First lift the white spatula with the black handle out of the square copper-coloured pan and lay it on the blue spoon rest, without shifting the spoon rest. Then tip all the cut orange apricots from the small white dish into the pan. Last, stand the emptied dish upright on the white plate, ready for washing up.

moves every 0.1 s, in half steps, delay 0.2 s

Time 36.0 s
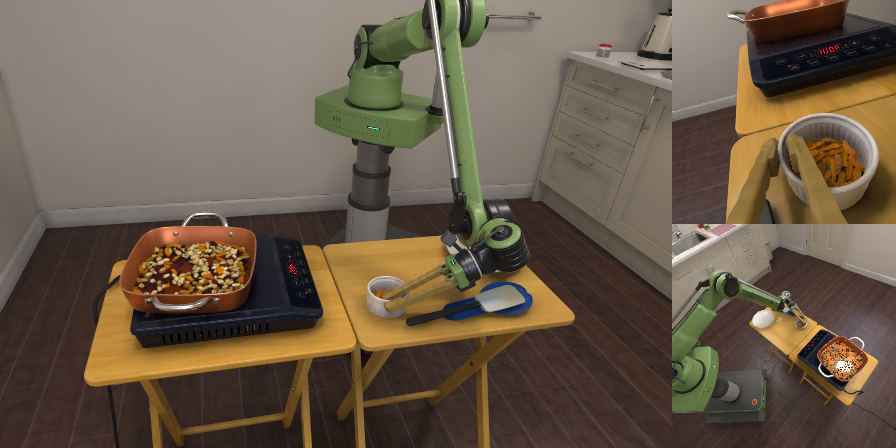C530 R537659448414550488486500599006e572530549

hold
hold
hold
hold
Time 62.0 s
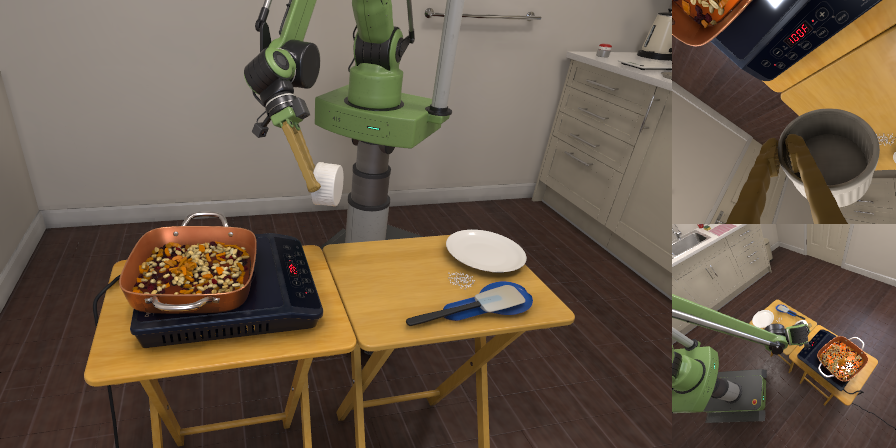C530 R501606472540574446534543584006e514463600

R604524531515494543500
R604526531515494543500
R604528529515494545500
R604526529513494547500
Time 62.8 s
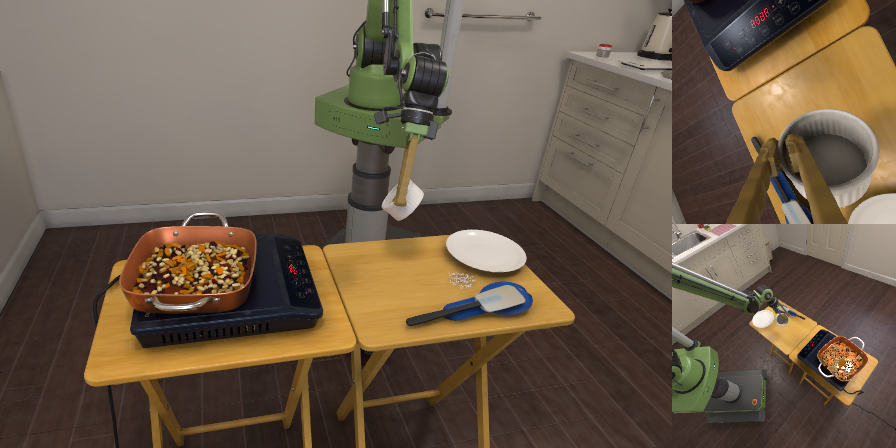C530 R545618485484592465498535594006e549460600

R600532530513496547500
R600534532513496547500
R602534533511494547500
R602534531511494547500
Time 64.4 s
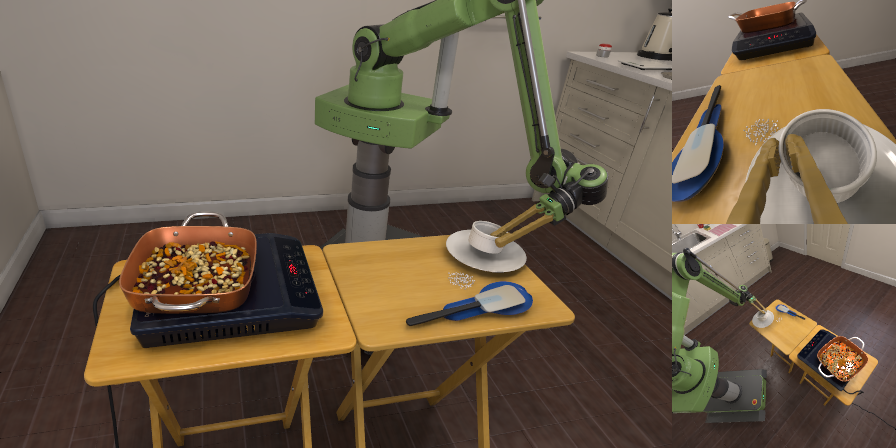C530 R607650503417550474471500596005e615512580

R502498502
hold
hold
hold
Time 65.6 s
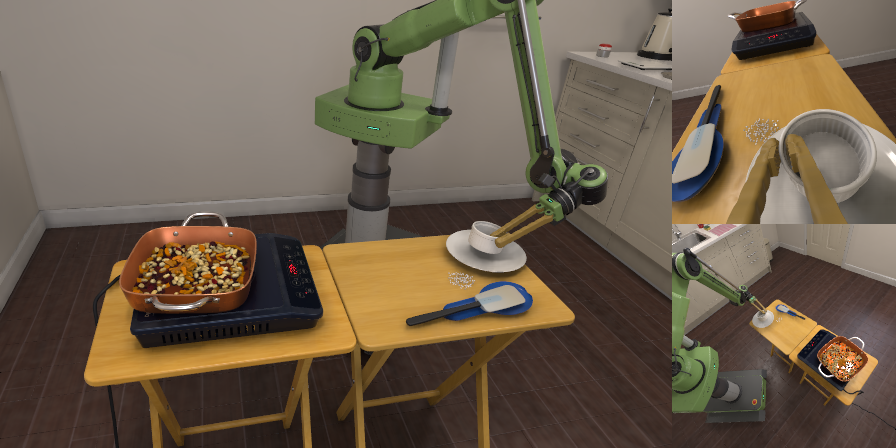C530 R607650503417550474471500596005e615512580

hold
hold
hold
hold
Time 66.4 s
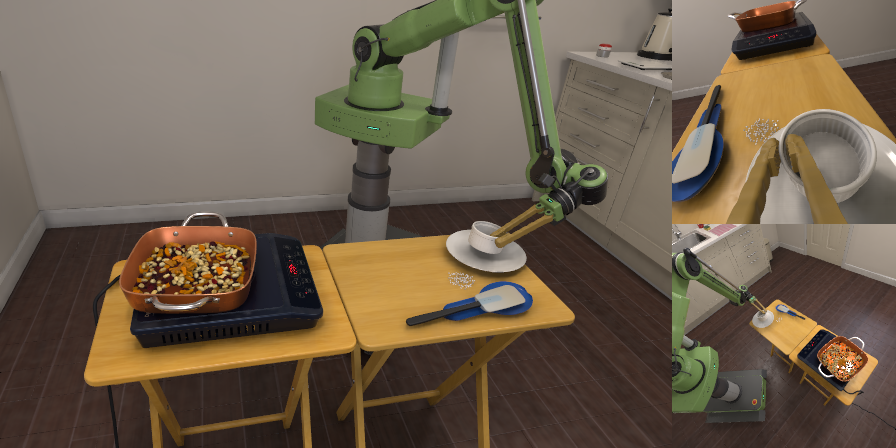C530 R607650503417550474471500596005e615512580

hold
hold
hold
hold
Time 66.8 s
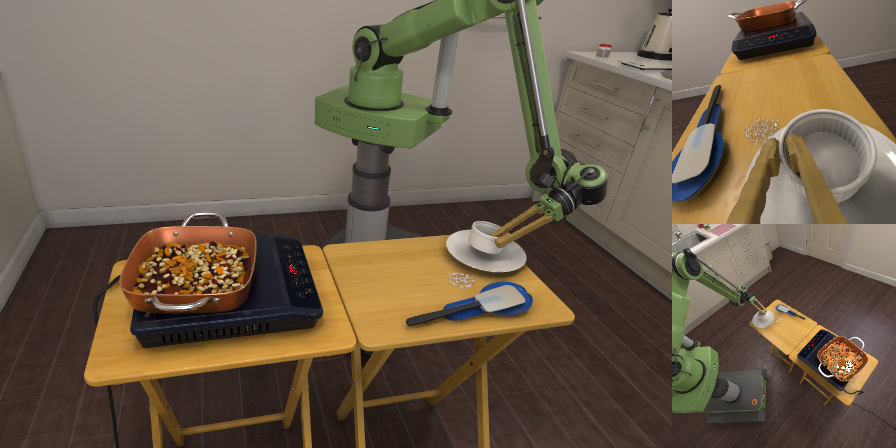C530 R607650503417550474471500596005e615512580

hold
hold
hold
hold
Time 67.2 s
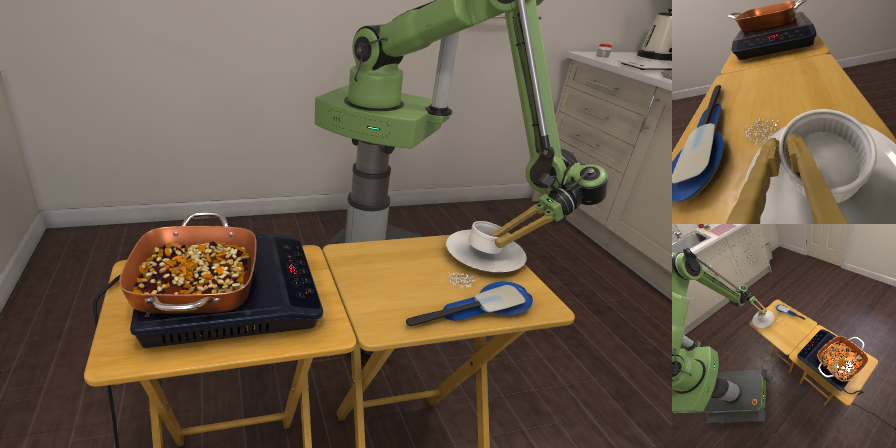C530 R607650503417550474471500596005e615512580

hold
hold
hold
hold
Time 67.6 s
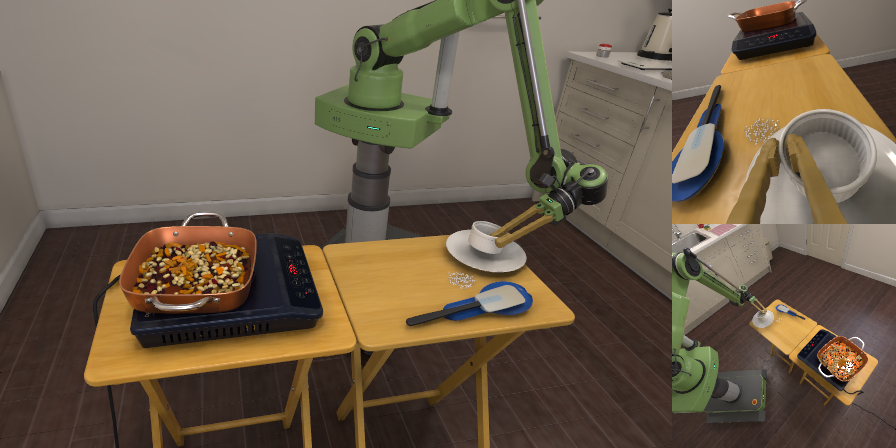C530 R607650503417550474471500596005e615512580

hold
hold
hold
hold
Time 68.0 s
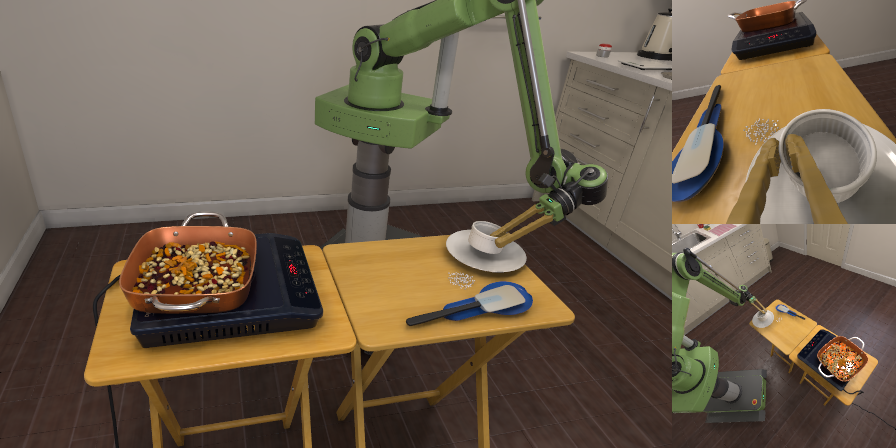C530 R607650503417550474471500596005e615512580

hold
hold
hold
hold
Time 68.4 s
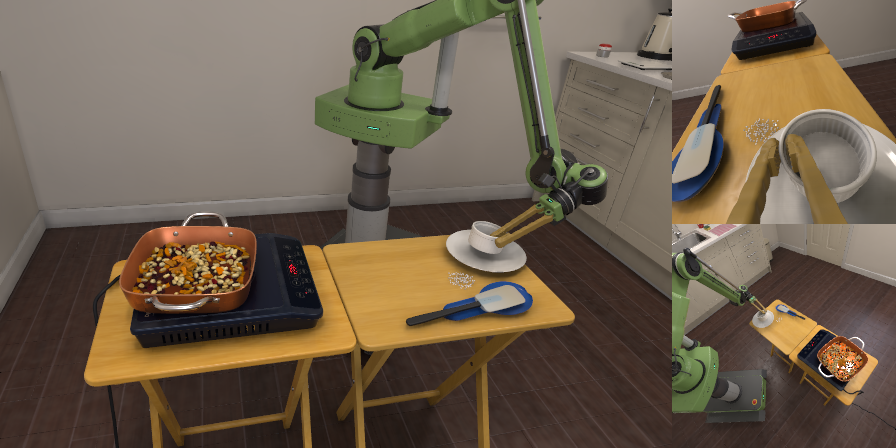C530 R607650503417550474471500596005e615512580

hold
hold
hold
hold
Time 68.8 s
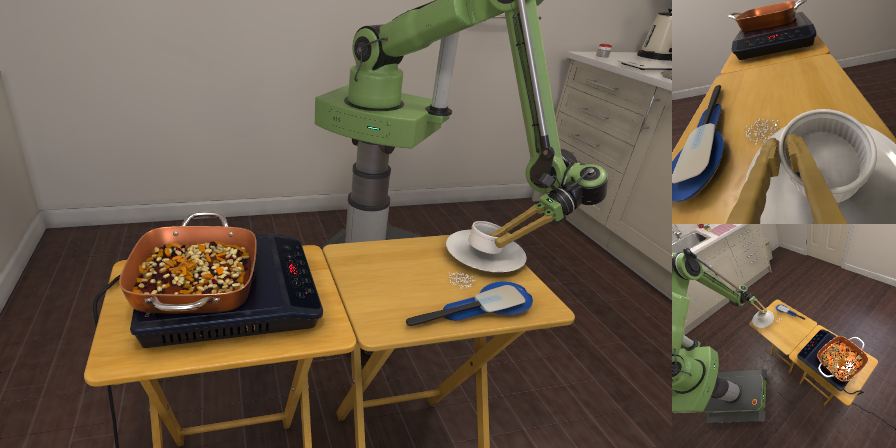C530 R607650503417550474471500596005e615512580

hold
hold
hold
hold
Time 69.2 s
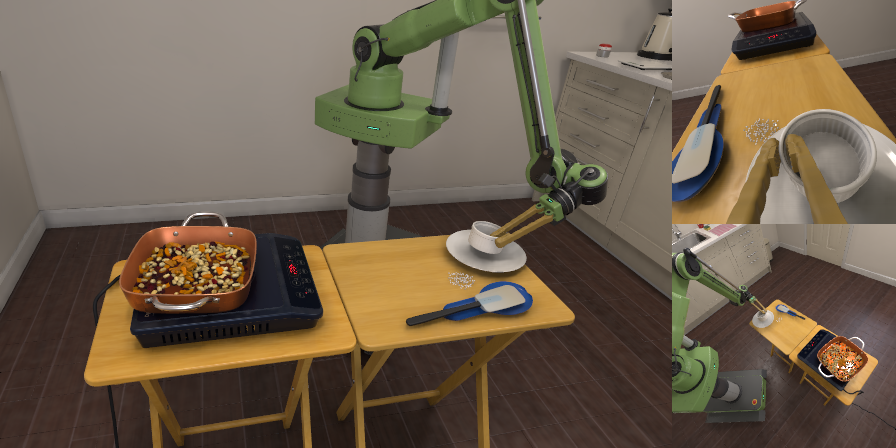C530 R607650503417550474471500596005e615512580

hold
hold
hold
hold
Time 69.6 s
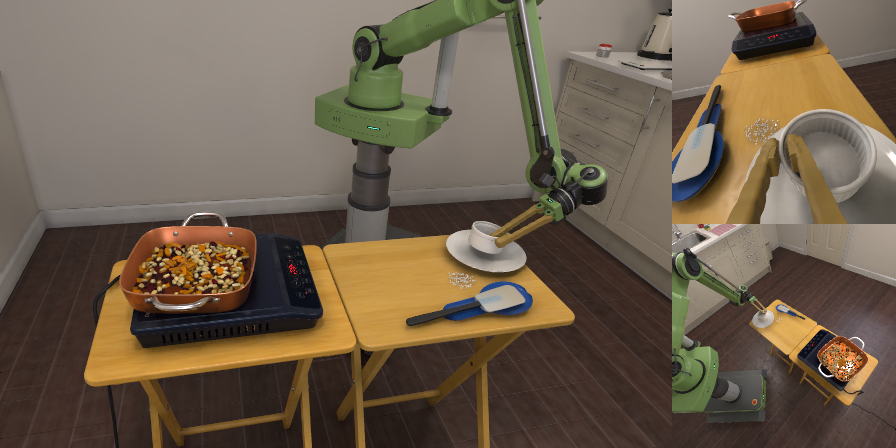C530 R607650503417550474471500596005e615512580

hold
hold
hold
hold
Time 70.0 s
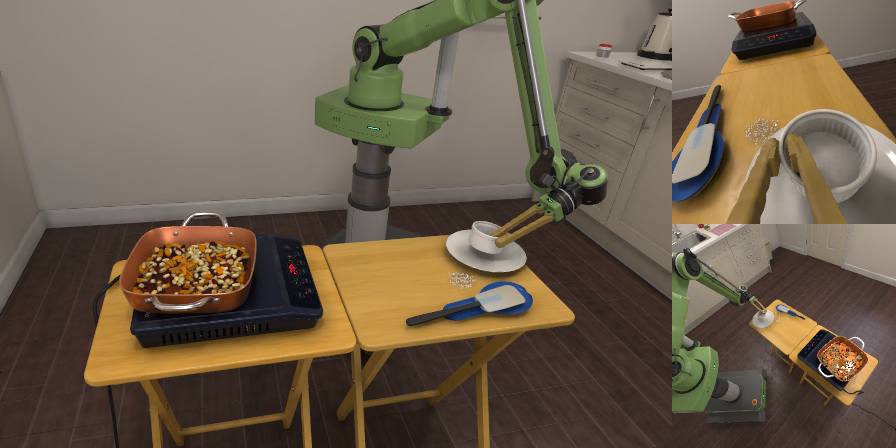C530 R607650503417550474471500596005e615512580

hold
hold
hold
hold
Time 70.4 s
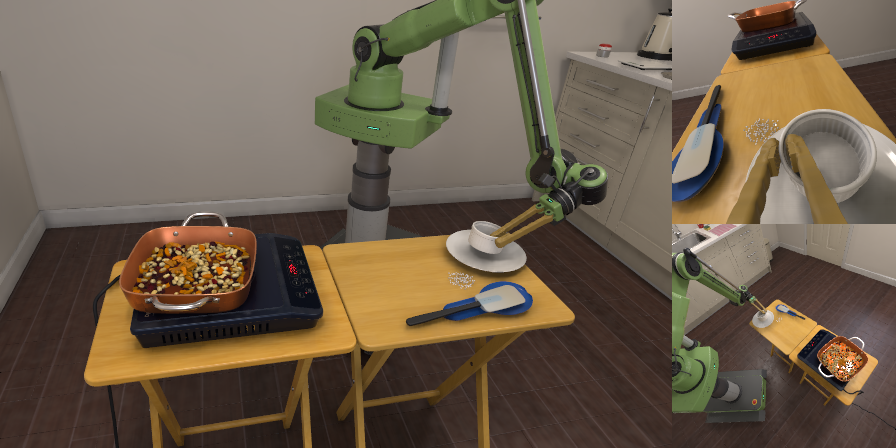C530 R607650503417550474471500596005e615512580

hold
R502506502504500494500
R502516502507500486500
R502522500507500480500
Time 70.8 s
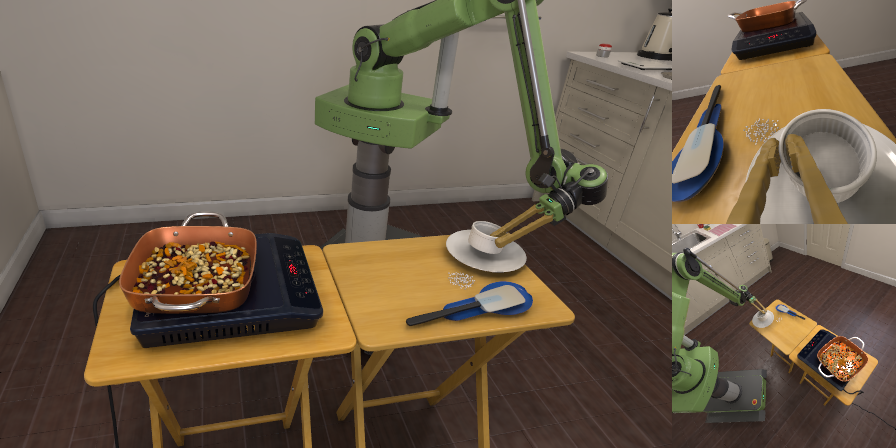C530 R607650503417550474471500596005e615512580

R502524502507500480500
R502522502
R500516502502500496500
R502508502
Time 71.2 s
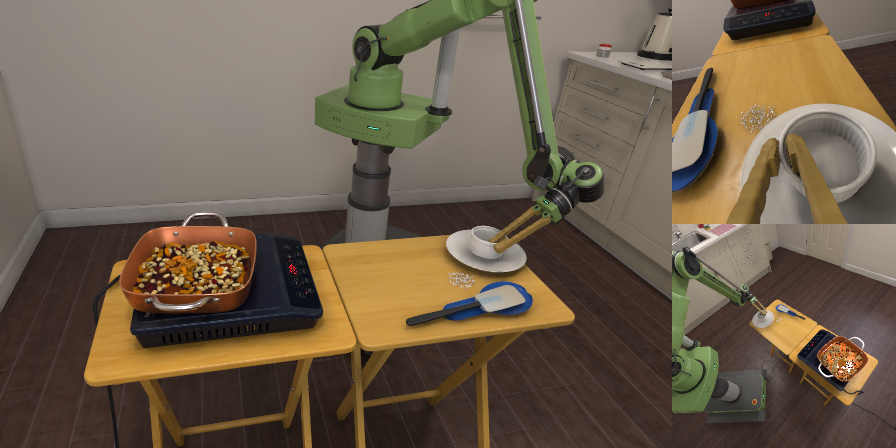C530 R607654503424561477471499596005e612509579

hold
hold
hold
hold
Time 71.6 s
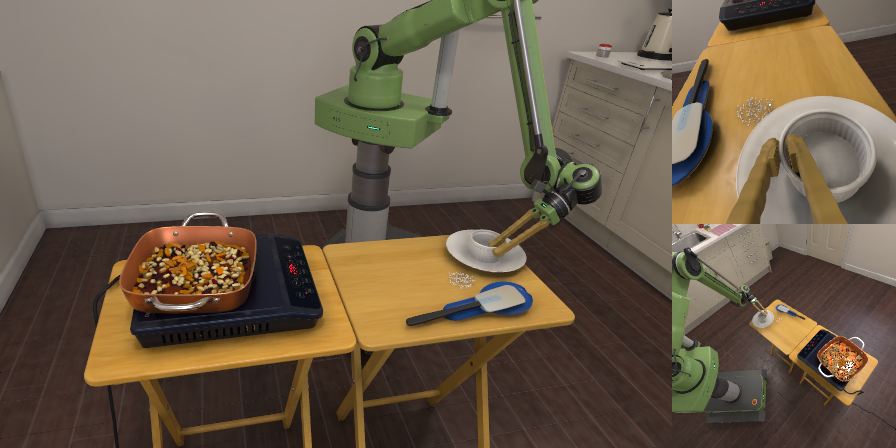C530 R607657503425562478471499596005e612510578

hold
hold
hold
hold
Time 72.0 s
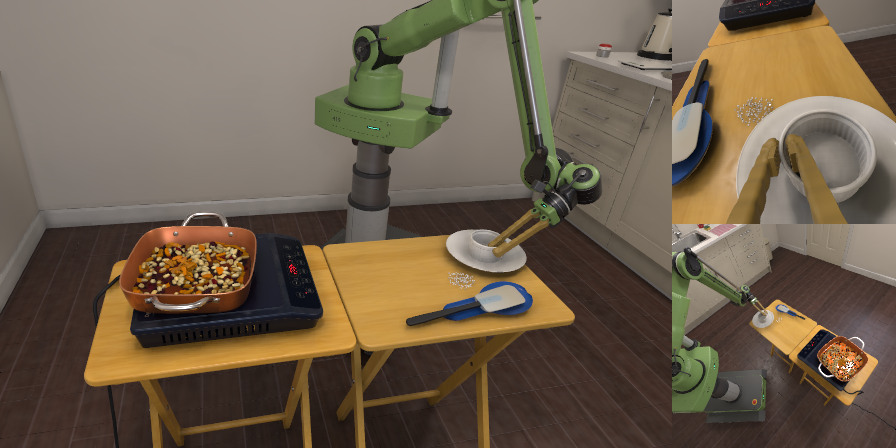C530 R607657503425562478471499596005e612510578

hold
hold
hold
hold
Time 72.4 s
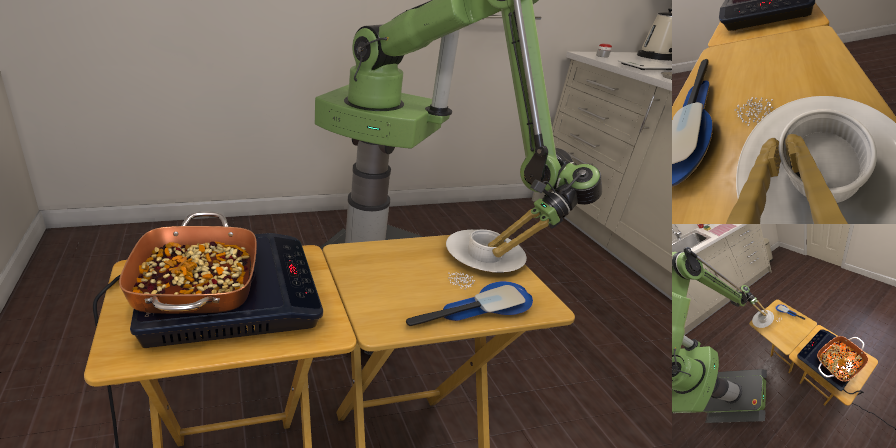C530 R607657503425562478471499596005e612510578

hold
hold
hold
hold
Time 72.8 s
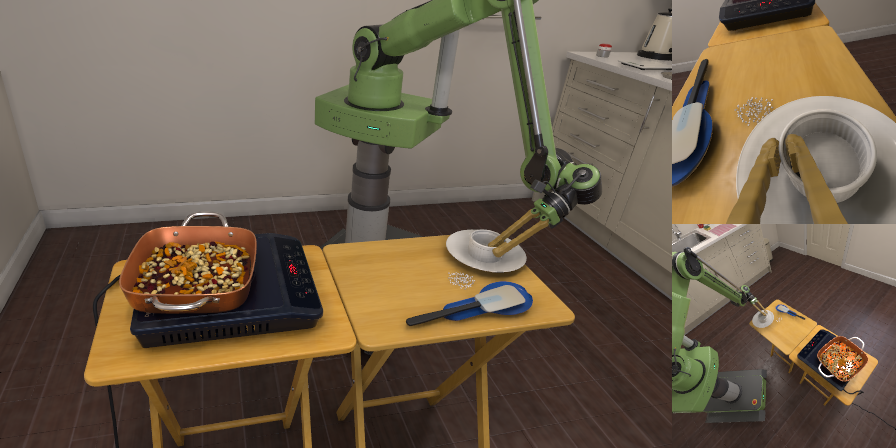C530 R607657503425562478471499596005e612510578

hold
hold
R500500502500500500529
hold
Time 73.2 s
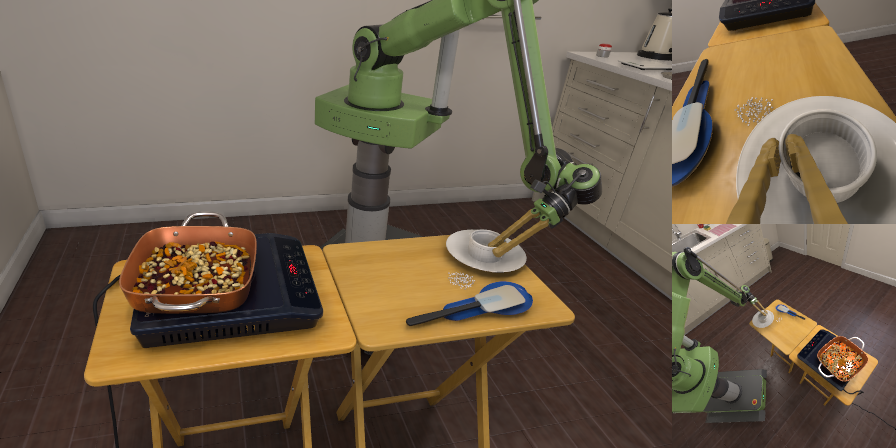C530 R607657503425562478471499596005e612510578

hold
hold
hold
hold
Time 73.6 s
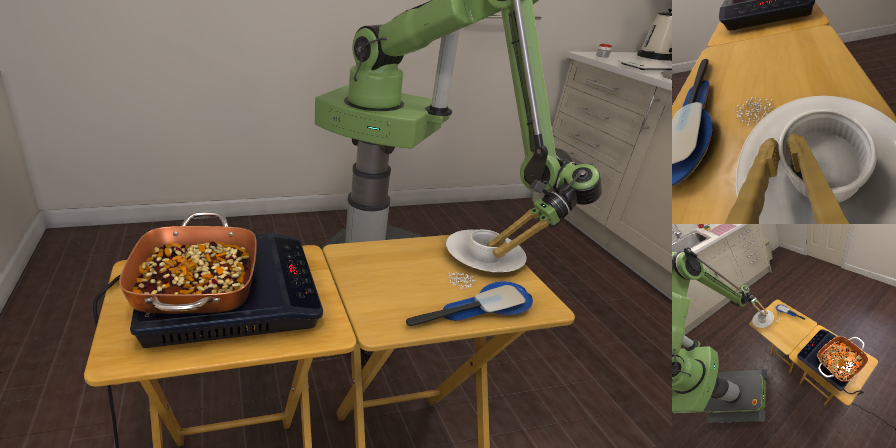C530 R607657503425562478471499596013e612510578

hold
hold
R502490500500500500503
R502474500
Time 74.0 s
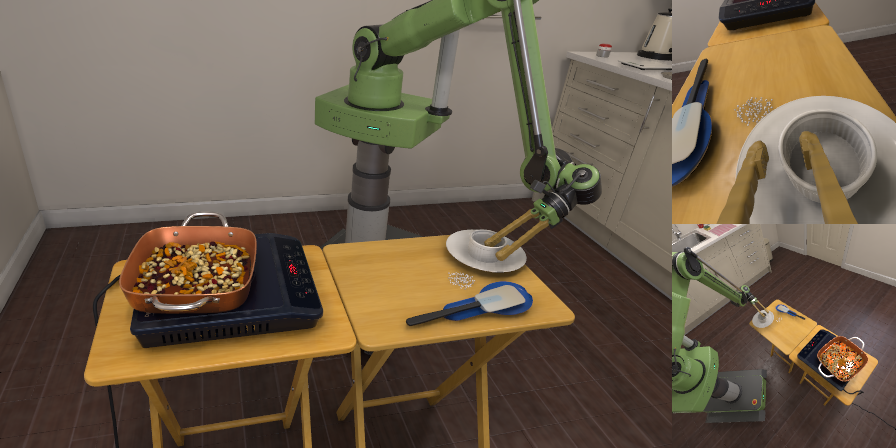C530 R607657503425562478471499596035e612510578

R502452502500500500509
R504434504
R512420507500500500519
R524414508
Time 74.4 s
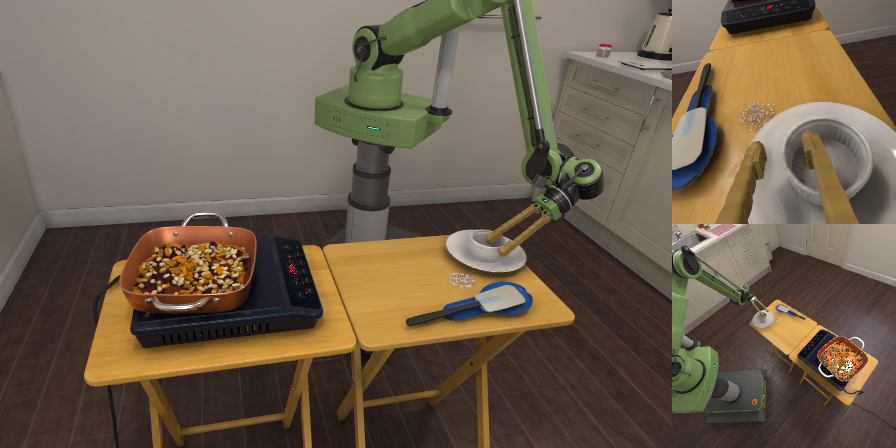C530 R607652503425562478471499596043e611506580

R529418510498500500523
R527428510
R522446507500498500510
R514466503
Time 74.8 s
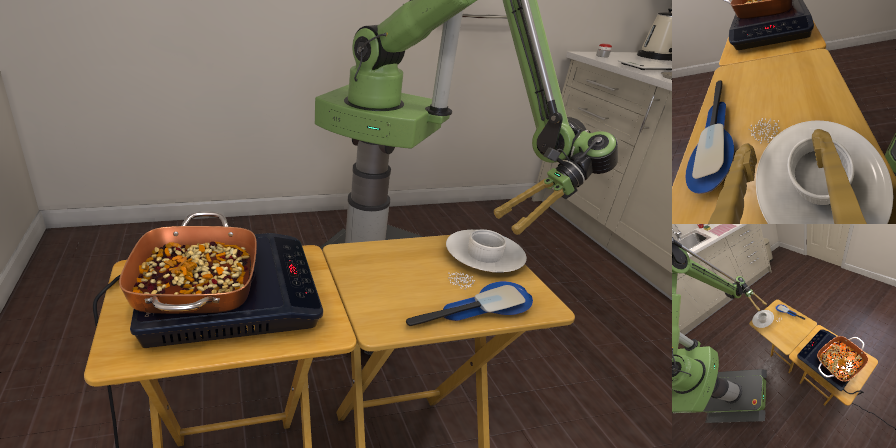C530 R611635504425563478471499596065e608494587

R506482502500500502500
hold
hold
hold
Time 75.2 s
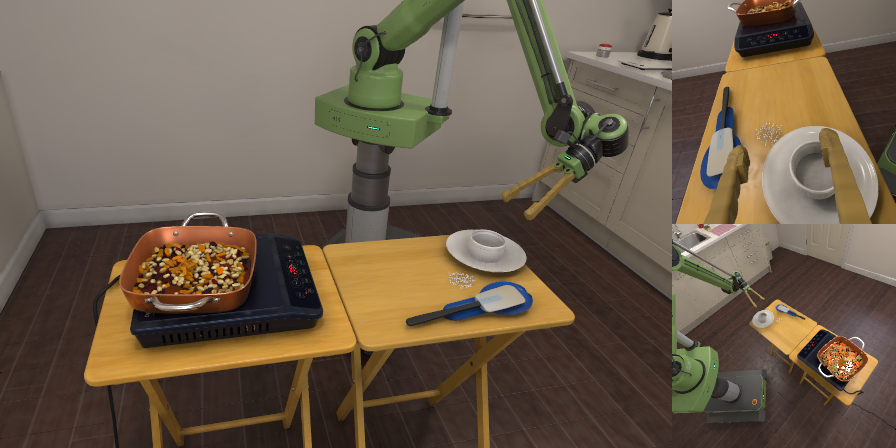C530 R614627505425563478470499595075e606489591

hold
hold
hold
R502498502
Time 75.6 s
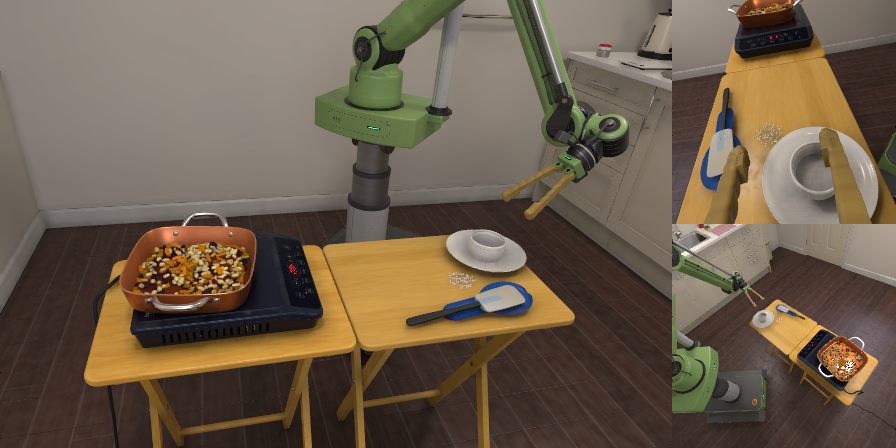C530 R614627505425562478470499596075e607489591

hold
hold
hold
hold
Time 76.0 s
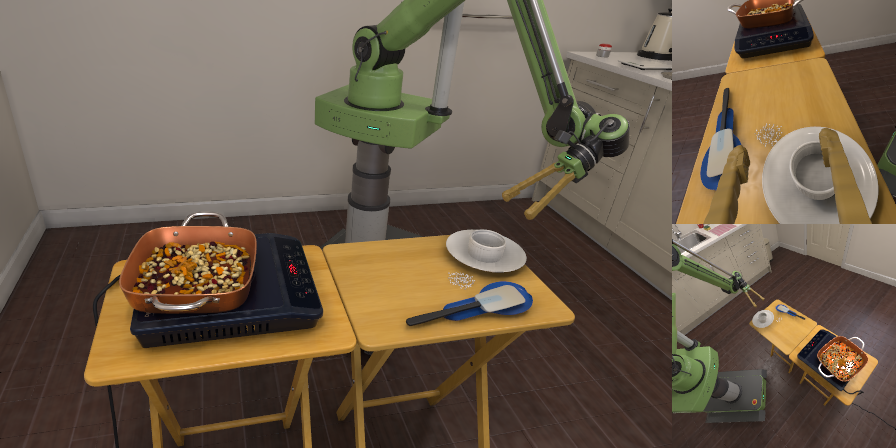C530 R614627505425562478470499596075e607489591

hold
hold
hold
hold
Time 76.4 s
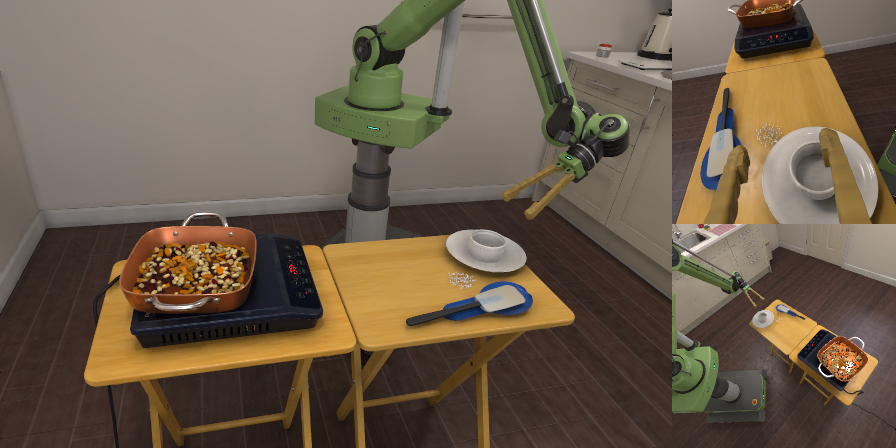C530 R614627505425562478470499596075e607489591

hold
hold
hold
hold
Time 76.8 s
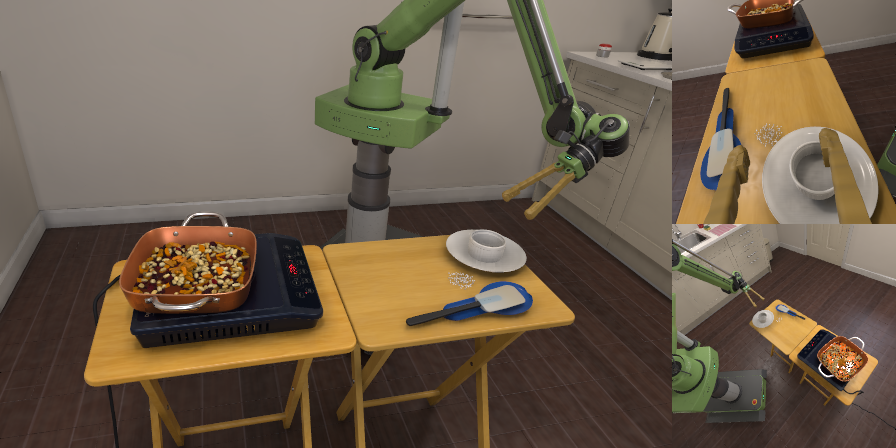C530 R614627505425562478470499596075e607489591

hold
hold
hold
hold
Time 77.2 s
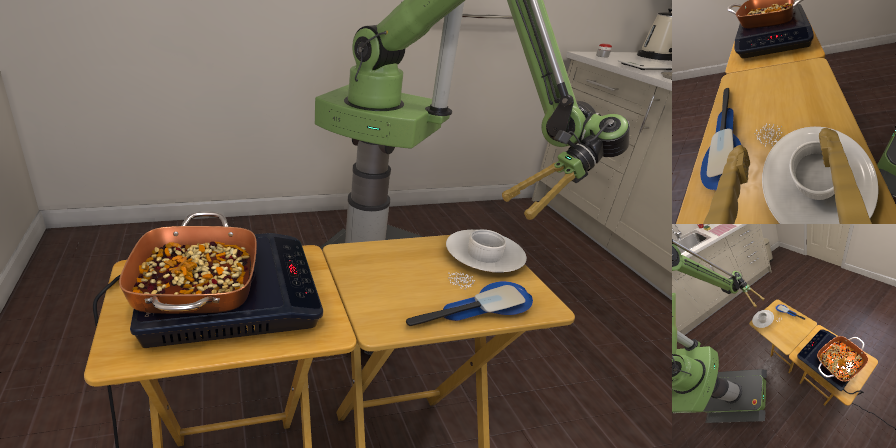C530 R614627505425562478470499596075e607489591

hold
hold
hold
hold
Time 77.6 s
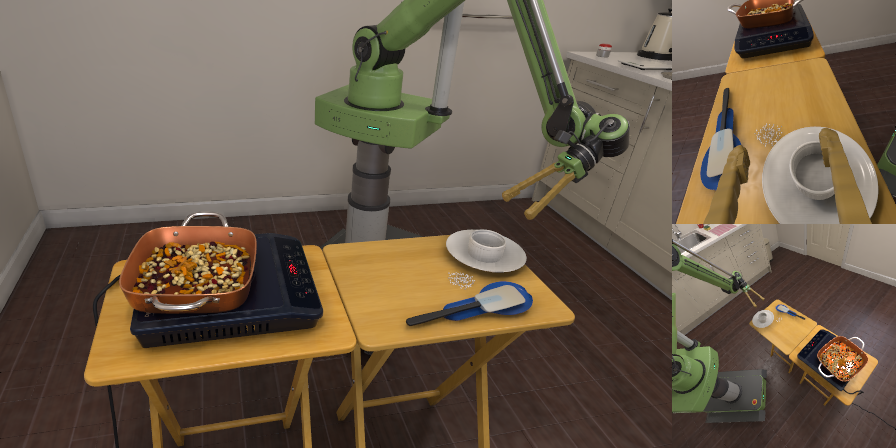C530 R614627505425562478470499596075e607489591

hold
hold
hold
hold
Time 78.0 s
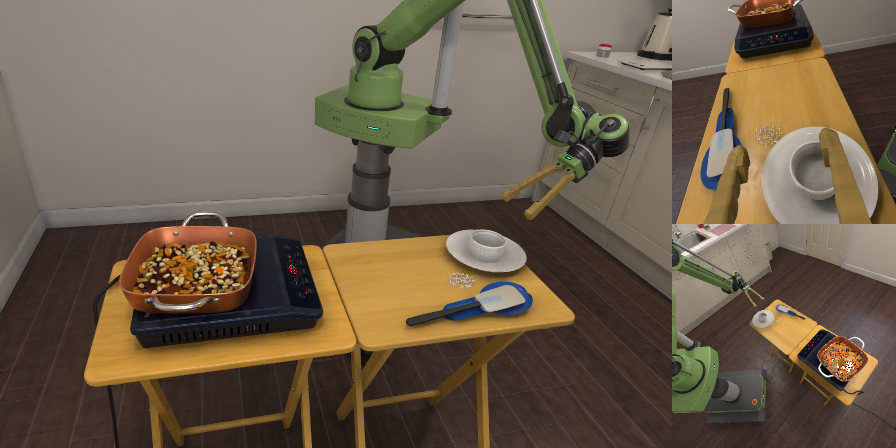C530 R614627505425562478470499596075e607489591

hold
hold
hold
hold
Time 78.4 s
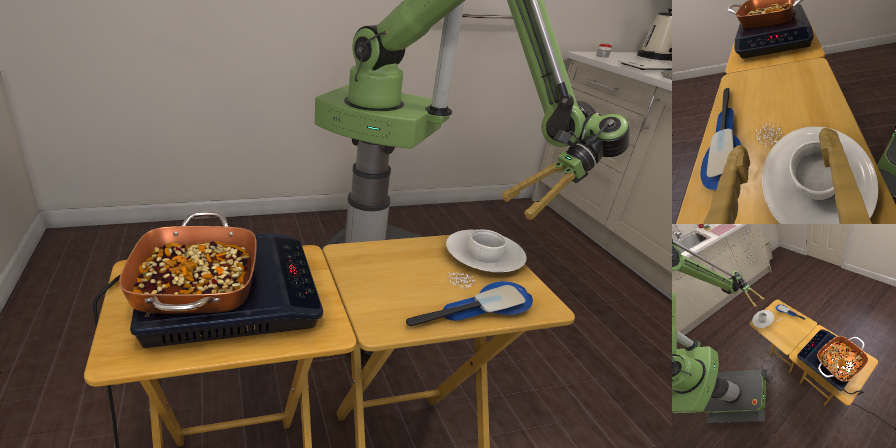C530 R614627505425562478470499596075e607489591

hold
hold
hold
hold
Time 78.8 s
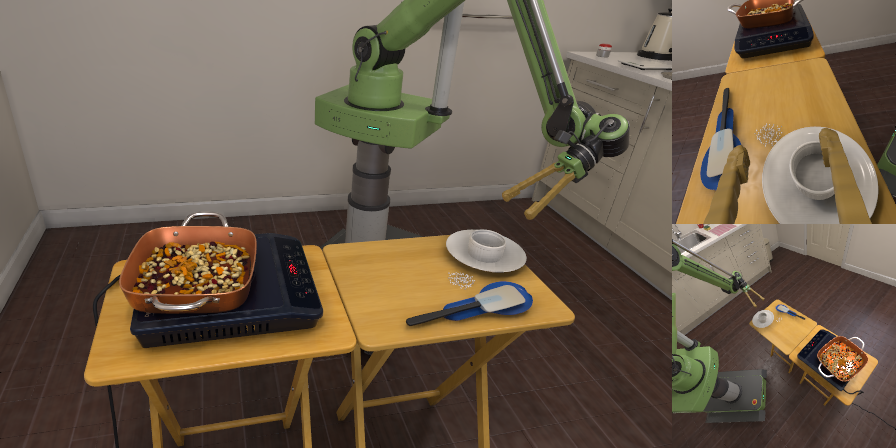C530 R614627505425562478470499596075e607489591

hold
hold
hold
hold
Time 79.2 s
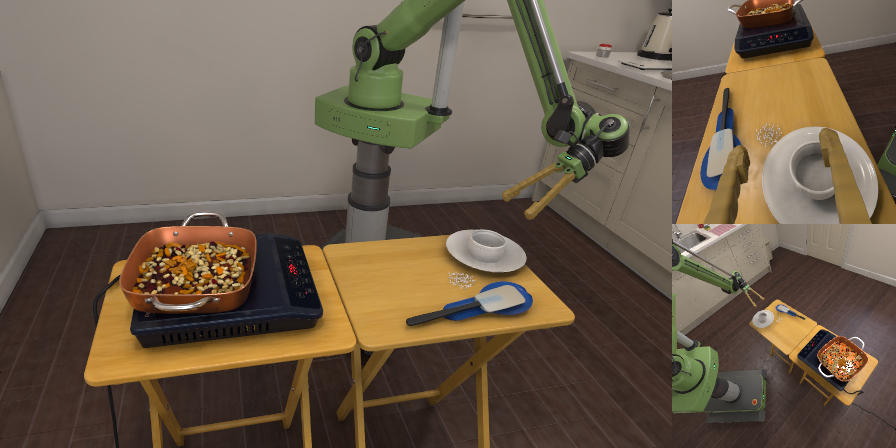C530 R614627505425562478470499596075e607489591

hold
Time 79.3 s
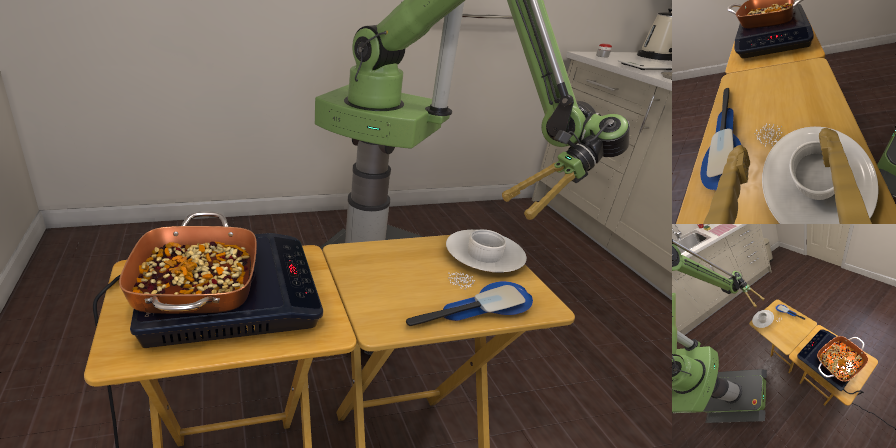C530 R614627505425562478470499596075e607489591

hold
hold
hold
hold
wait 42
done
